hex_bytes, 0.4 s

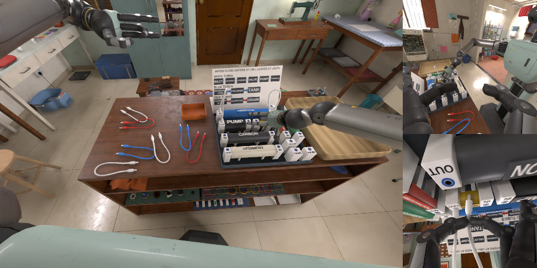R 335 541 541, -4 71 70, -100 -4 -1, 0, tips 0 -11 130, 23 93 137, 0 6 131, -23 93 137. L -180 159 488, 90 17 -41, -41 -1 -91, 43, tips 0 31 129, 23 -102 129, 0 -29 131, -23 -102 129. Base. Head 6 50. Camera 1471, 0 77 63, 100 0 0

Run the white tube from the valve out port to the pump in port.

6628536A28028AC847FFF8008008008007AB83B8008008008007F180B800800800800800800A8F800800800800800800800800800800800800800800800800800
